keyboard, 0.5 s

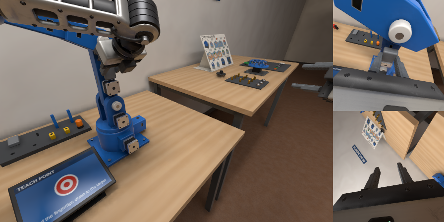R 400 129 424, -21 22 95, -38 88 -29, 48. L -167 113 443, -59 57 57, 70 0 72, 33. Base. Head 15 30. Camera 433, 0 50 87, 100 0 0

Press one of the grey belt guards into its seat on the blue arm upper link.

L> a6 r1 w8 x11
